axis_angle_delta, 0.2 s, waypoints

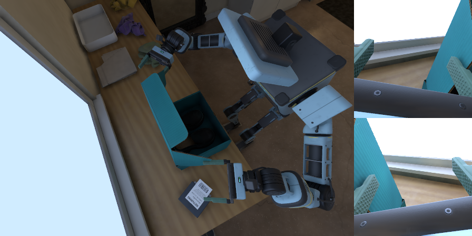R 609 -272 1113, 89 44 -12, 45 -89 5, 110. L 619 278 1115, 87 -48 -12, -49 -87 -6, 109. Base. Camera 679 297 1755, -11 -40 -91, -89 45 -9

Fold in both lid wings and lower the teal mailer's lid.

right position: 2.1 2.4 0.3; rotation: -0.09 0.30 0.95 13.7; gripper: 11.0
left position: 2.2 -2.5 0.2; rotation: 0.12 0.33 -0.93 13.4; gripper: 11.0
base: 0.0 0.0 0.0
